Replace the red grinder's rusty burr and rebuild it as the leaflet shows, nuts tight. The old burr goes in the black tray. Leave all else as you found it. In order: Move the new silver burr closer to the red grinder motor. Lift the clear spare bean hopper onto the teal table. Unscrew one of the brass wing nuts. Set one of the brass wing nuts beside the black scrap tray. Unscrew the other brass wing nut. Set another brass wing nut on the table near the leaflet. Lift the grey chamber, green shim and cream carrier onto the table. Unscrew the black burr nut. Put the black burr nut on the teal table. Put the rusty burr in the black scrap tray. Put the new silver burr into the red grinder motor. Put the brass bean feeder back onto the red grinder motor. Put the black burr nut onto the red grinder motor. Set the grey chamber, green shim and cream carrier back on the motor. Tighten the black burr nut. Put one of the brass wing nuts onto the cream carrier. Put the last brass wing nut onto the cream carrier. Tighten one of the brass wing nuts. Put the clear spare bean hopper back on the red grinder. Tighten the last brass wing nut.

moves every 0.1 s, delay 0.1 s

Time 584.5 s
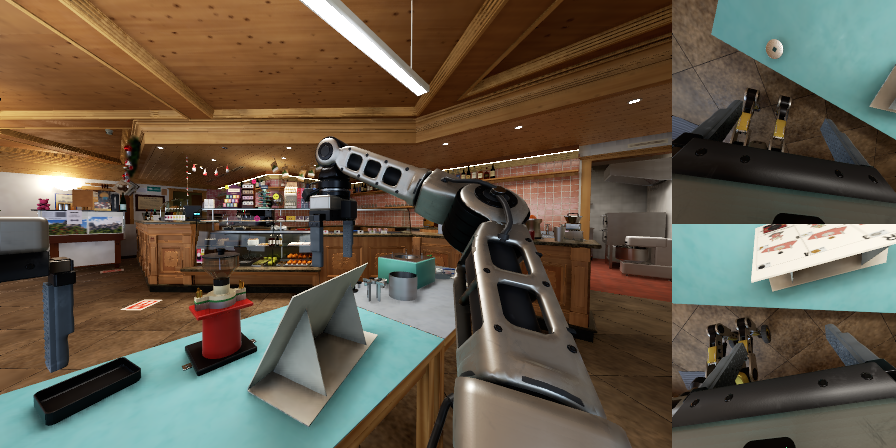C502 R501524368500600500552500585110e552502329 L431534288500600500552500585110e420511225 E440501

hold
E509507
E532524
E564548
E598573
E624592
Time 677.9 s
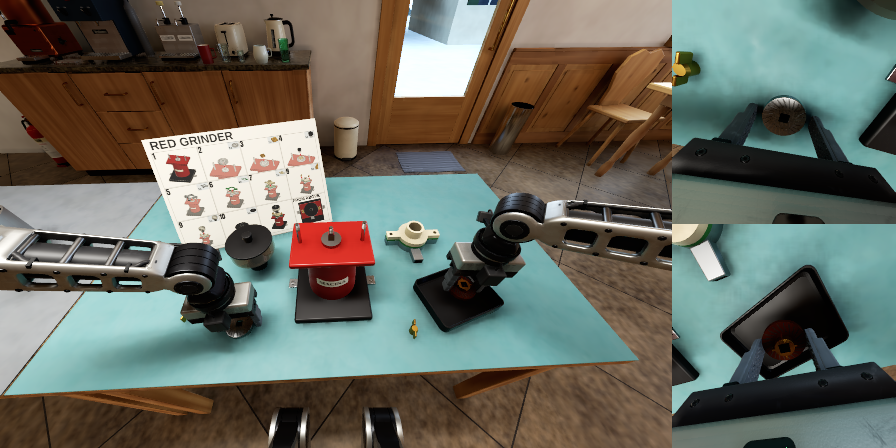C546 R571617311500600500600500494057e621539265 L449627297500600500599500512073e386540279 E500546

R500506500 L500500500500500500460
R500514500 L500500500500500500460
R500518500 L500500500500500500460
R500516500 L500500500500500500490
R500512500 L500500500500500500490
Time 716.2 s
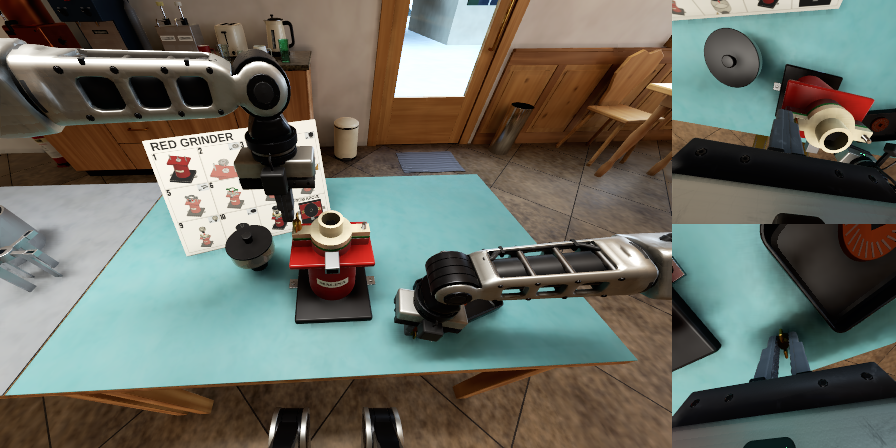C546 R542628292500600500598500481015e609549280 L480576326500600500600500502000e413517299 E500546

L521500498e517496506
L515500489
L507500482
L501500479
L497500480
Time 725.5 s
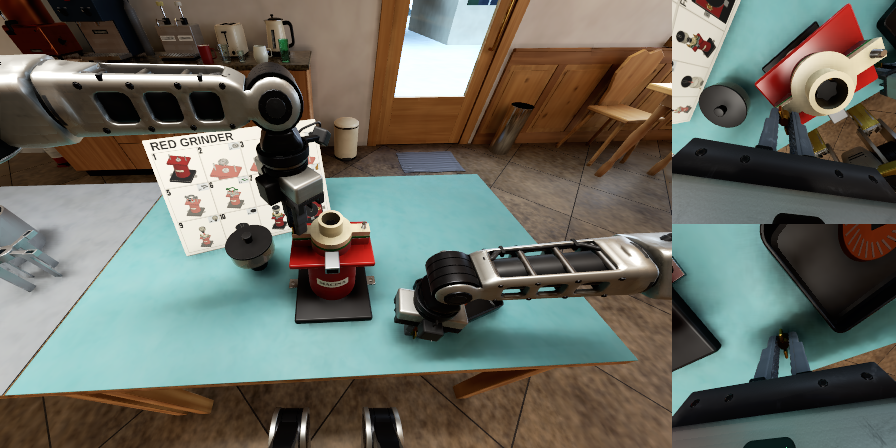C546 R542628292500600500598500481015e609549280 L483578322500600500559500419015e414520300 E500546

hold
hold
hold
L500500499500504500515
hold
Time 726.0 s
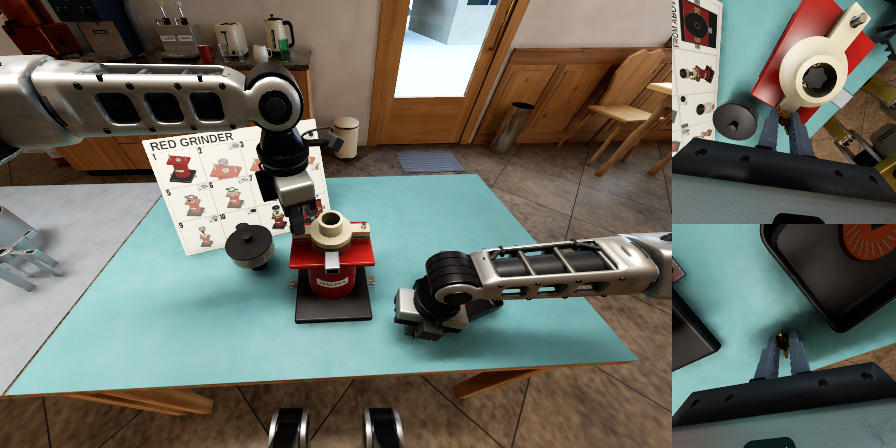C546 R542628292500600500598500481015e609549280 L483578322500600500538500408015e414519300 E500546

hold
hold
hold
hold
R500487500 L500487501
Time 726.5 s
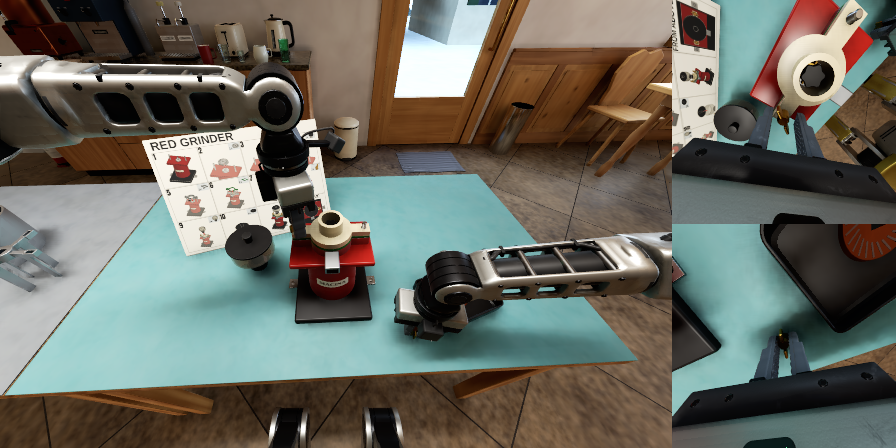C546 R542628292500600500598500481015e609549280 L483578322500600500535500406030e414519300 E500546

R500473500500499500500 L498475501501499499500
R501460500500497500500 L490475501503494495500
R500453500500494499500 L480482502504489491500
R500449500500492499500 L470491504505486490500
R500448500499491500500e502471500 L464497505506486490500
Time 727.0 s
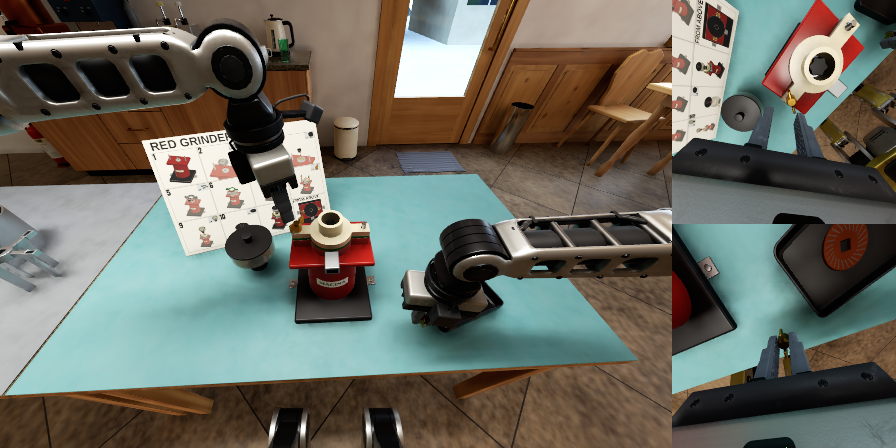C546 R542609292500600500599500488015e612542280 L477568323509599505546500411030e407517296 E500546

R499448501499490500500 L463502504506487490500
R497449503500490500500 L465505505507487490500
R492452509500490499500 L469509505507486491500
R486455515500489499500 L473512505508486491500
R478462523499488500500 L477516505508487492500
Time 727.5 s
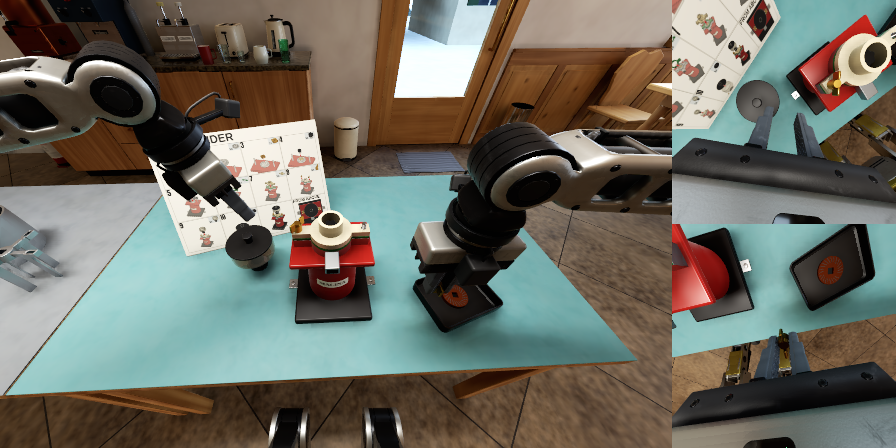C546 R540581295500600500600500506015e611528281 L459571326524595522567500426030e385524278 E500546

R472471530500488500500 L479519504509487492500
R468483535500489500500 L483523504509486493500
R466492537500490500500e464492524 L486526504509486493500
R465498538500490500500 L490530504510487493500
R467501537501491501500 L493533504510487494500
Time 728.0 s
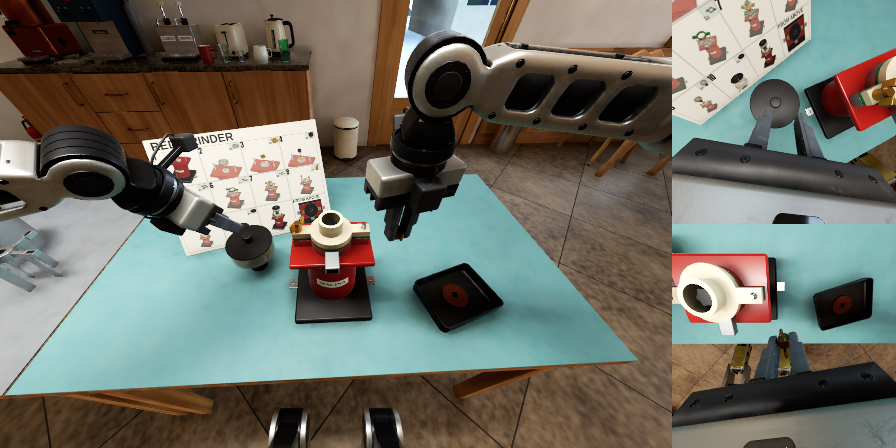C546 R524570312501600499596500527015e595521294 L449583328529585544584500446030e376531263 E500546

R476507527501494501500 L497530503509489496500
R486513516501497500500 L499524502508491497500e500507499
R494510507 L500513500
hold
L500500500
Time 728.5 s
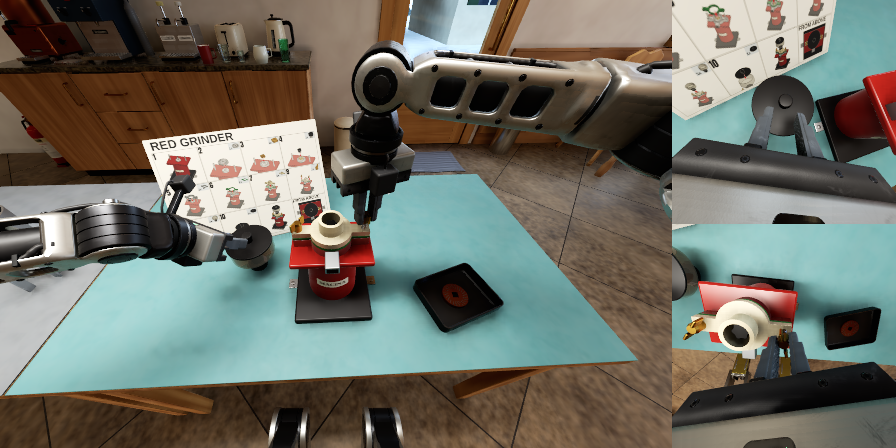C546 R515573323501600500594500535015e583522300 L448595329526577559591500459030e374536259 E500546

L500500500500500500500
R500501501 L500500501500500500540
R500503501 L500500501500500500540
R500505500 L500500500500500500540
R501507500 L500500500500500500540
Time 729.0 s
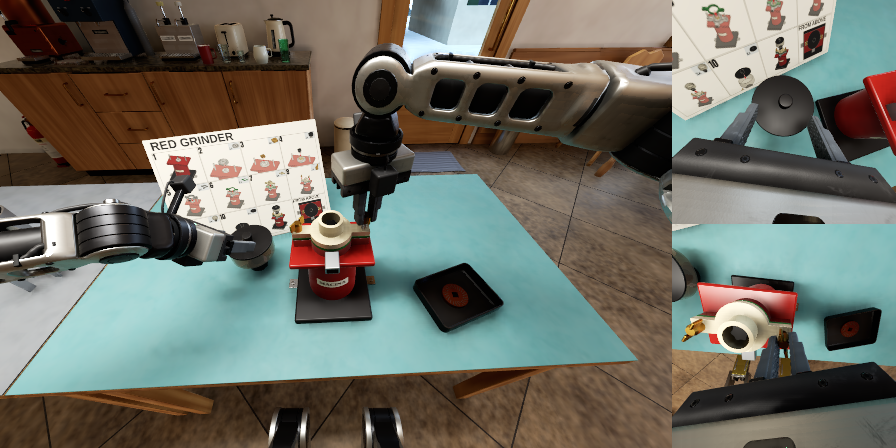C546 R515574323501600500594500535015e583523300 L448595329526577559591500459085e374536259 E500546

R501509500500503501500
R500507500500518501500
R500503500500531500500
R500501501500524500500 L500500500
hold
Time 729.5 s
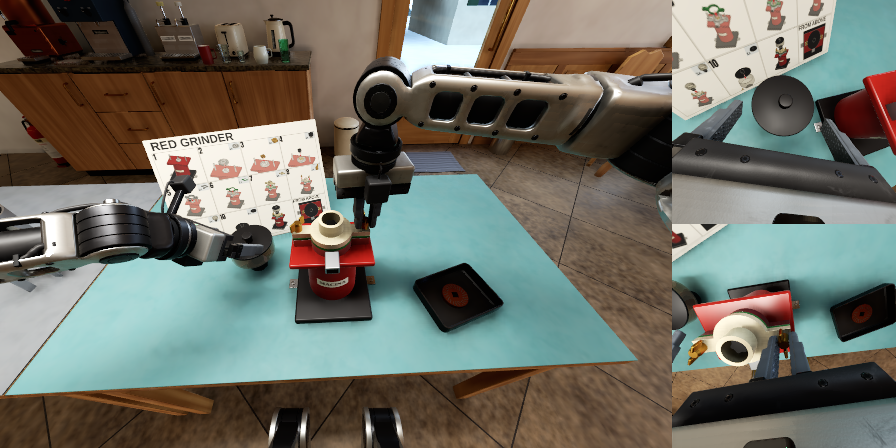C546 R515577323500600500600500507015e583524300 L448595329526577559591500459110e374536259 E500546

R501501501500502500500
hold
R501501501500500500514 L500502500
R501501501500500500511 L500511501
L501521502
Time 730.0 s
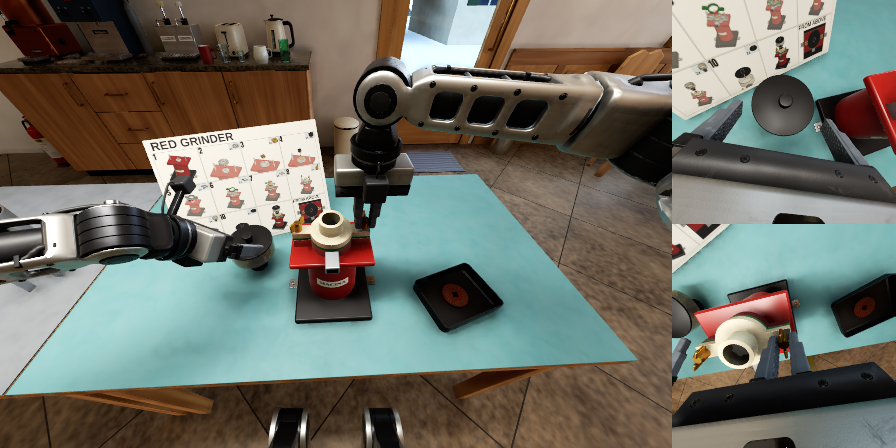C546 R515577323500600500600500503015e583524301 L448596329526577559591500459110e374537259 E500546

R501501504 L502527505
R500500509 L503528508
R500498520 L505525511
R499496524 L506521513
R499496516e493495502 L505518513
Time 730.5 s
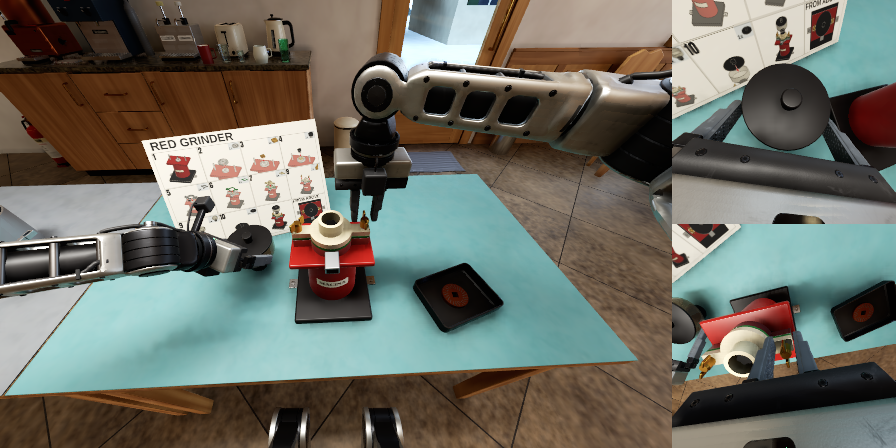C546 R515576328500600500600500503026e582524301 L450609333526577559591500459110e377542265 E500546

L504515511
L503508506
R501500500
hold
R500500500
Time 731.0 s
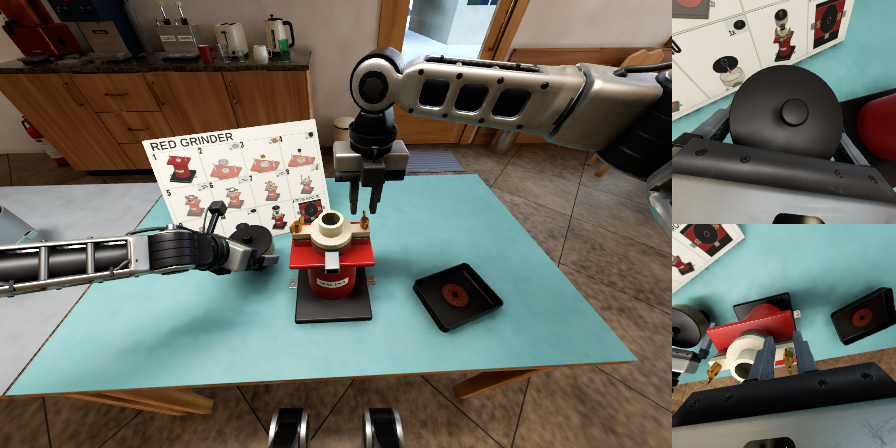C546 R515576331500600500600500503026e580523301 L451615337526577559591500459110e380545270 E500546

R501500499500500500474 L500500500500500500460
R509500497 L500500500500500500460
R517500494 L500500500500500499490
R516500485 L500500500500500500490
R508500476 L500500500500500500490
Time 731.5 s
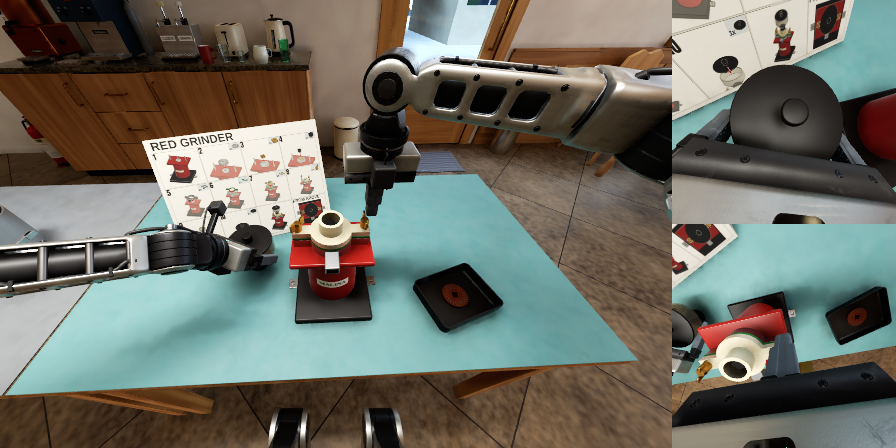C546 R519576329500600500600500503000e584524300 L451615337526577559591500459103e380545270 E500546

R501500474
R496500478
R489500486
R482500493
R479500498
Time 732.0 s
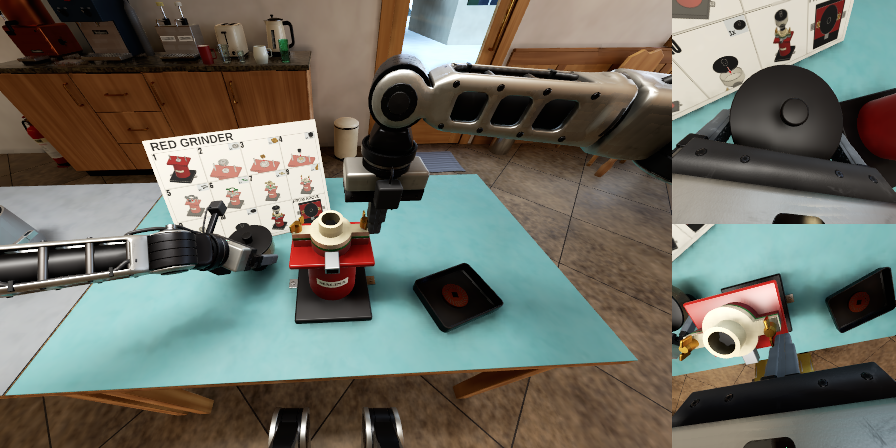C546 R517576318500600500600500503000e587524298 L451615337526577559591500459103e380545270 E500546

R479500502
R485500510500500500500
R492500517e490497503
R499500521
R503500521
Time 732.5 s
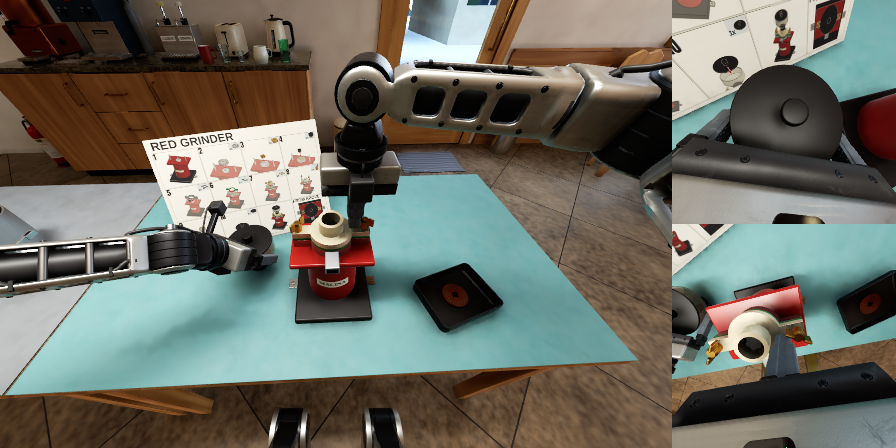C546 R509576323500600500600500503000e579523302 L451615337526577559591500459103e380545270 E500546

R511500515
R517500507
R521500502
R521500498
R515500490
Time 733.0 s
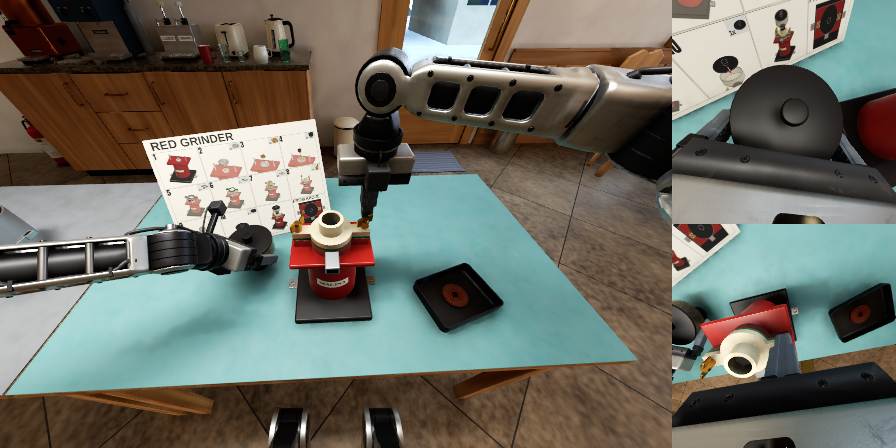C546 R517576328500600500600500503000e583524301 L451615337526577559591500459103e380545269 E500546

R507500482
R501500479
R497500480
R490500486
R482500492
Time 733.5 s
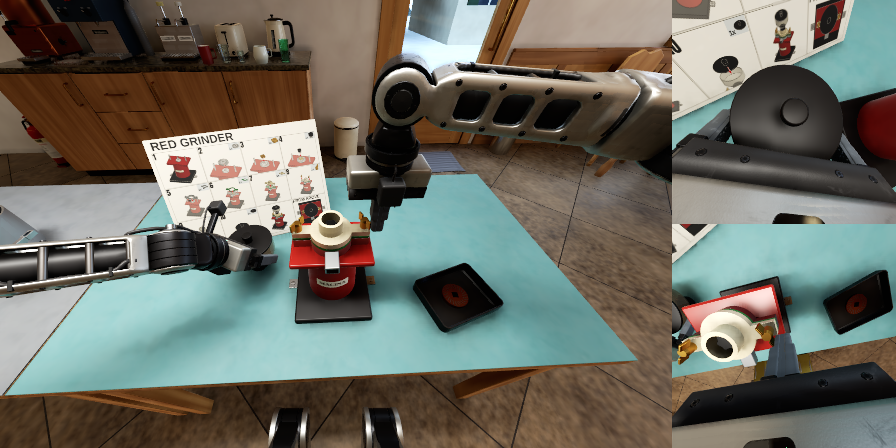C546 R519576319500600500600500503000e588524298 L451615337526577559591500459103e380545270 E500546

R478500498e482495507
R479500502
R486500510
R493500518
R499500521
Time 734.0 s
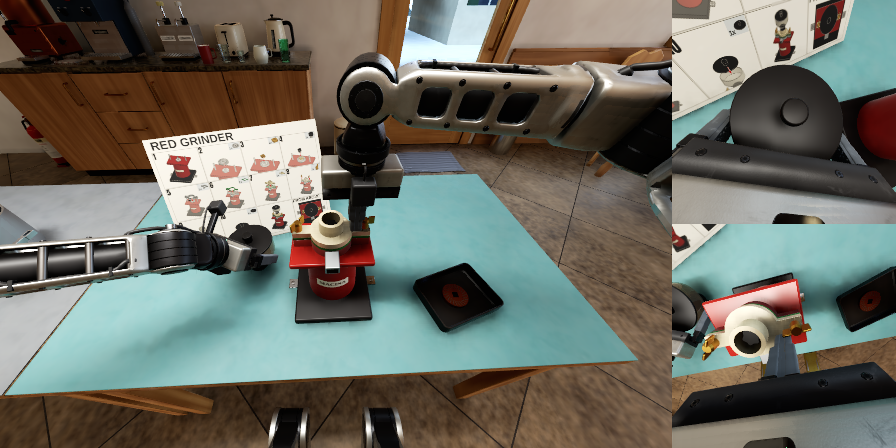C546 R510576321500600500600500503000e580522302 L451614337526577559591500459103e380545270 E500546

R503500520
R510500515
R517500508
R521500502
R521500497
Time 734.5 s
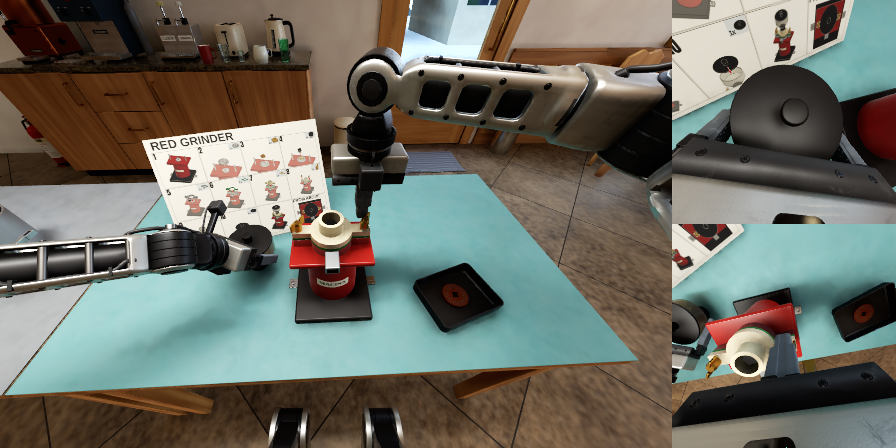C546 R515575328500600500600500503000e580523301 L451614337526577559591500459103e380545270 E500546

R515500490
R507500483
R501500479
R497500479
R490500485e494495502
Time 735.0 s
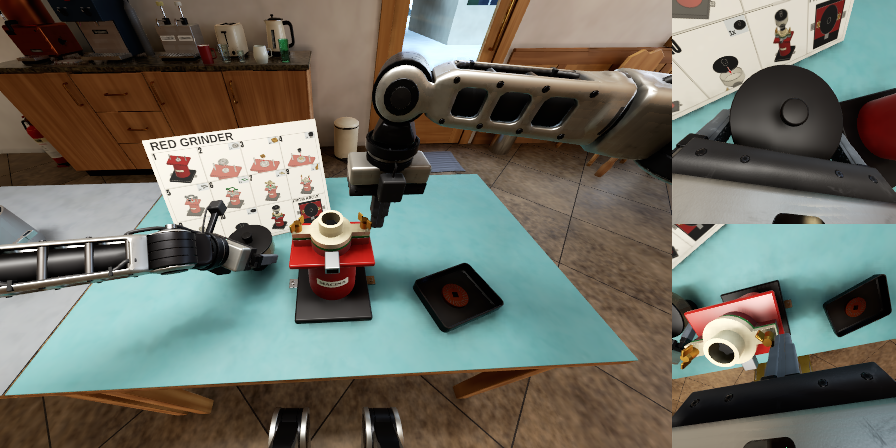C546 R520576320500600500600500503000e588524298 L451614337526577559591500459103e380545270 E500546

R483500493
R479500498
R479500502
R485500510
R492500518
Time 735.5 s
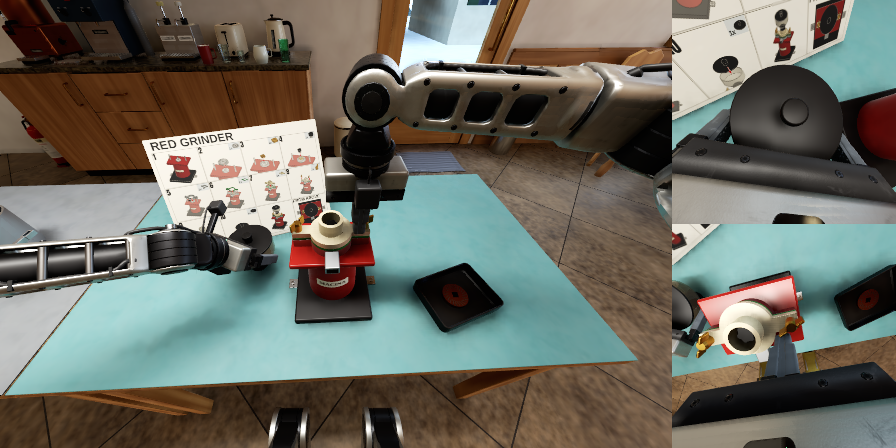C546 R510576319500600500600500503000e581522301 L451614337526577559591500459103e380545270 E500546

R499500521
R503500520
R511500515
R517500508
R521500502
